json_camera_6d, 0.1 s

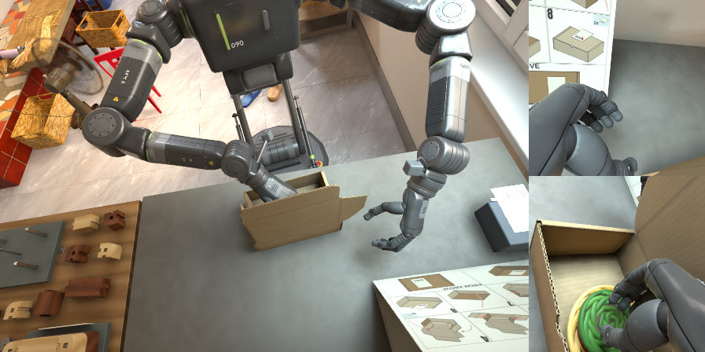R 63 79 794, 18 46 87, 83 41 -38, 26, tips 15 27 124, 21 68 125, 4 68 125, -13 68 122, -27 70 109. L 263 129 668, -59 38 71, -24 -92 30, 48, tips 15 -16 125, 21 -78 125, 4 -78 125, -13 -79 122, -28 -81 109. Base. Camera 802, -17 -46 -87
{"right": {"position": [0.063, 0.079, 0.794], "rotation": [0.531, -0.789, 0.310, 0.829, 0.408, -0.382], "gripper": 0.026, "thumb": [0.015, 0.027, 0.124], "index": [0.021, 0.068, 0.125], "middle": [0.004, 0.068, 0.125], "ring": [-0.013, 0.068, 0.122], "little": [-0.027, 0.070, 0.109]}, "left": {"position": [0.263, 0.129, 0.668], "rotation": [-0.768, -0.007, -0.641, -0.238, -0.925, 0.296], "gripper": 0.048, "thumb": [0.015, -0.016, 0.125], "index": [0.021, -0.078, 0.125], "middle": [0.004, -0.078, 0.125], "ring": [-0.013, -0.079, 0.122], "little": [-0.028, -0.081, 0.109]}, "base": [0.000, 0.000, 0.000]}

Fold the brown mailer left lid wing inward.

{"right": {"position": [0.063, 0.078, 0.794], "rotation": [0.529, -0.790, 0.311, 0.831, 0.407, -0.380], "gripper": 0.026, "thumb": [0.015, 0.026, 0.124], "index": [0.021, 0.067, 0.125], "middle": [0.004, 0.067, 0.125], "ring": [-0.013, 0.068, 0.122], "little": [-0.027, 0.070, 0.109]}, "left": {"position": [0.253, 0.131, 0.670], "rotation": [-0.769, -0.007, -0.639, -0.242, -0.923, 0.301], "gripper": 0.048, "thumb": [0.015, -0.015, 0.125], "index": [0.021, -0.079, 0.125], "middle": [0.004, -0.078, 0.125], "ring": [-0.013, -0.079, 0.122], "little": [-0.028, -0.081, 0.109]}, "base": [0.000, 0.000, 0.000]}
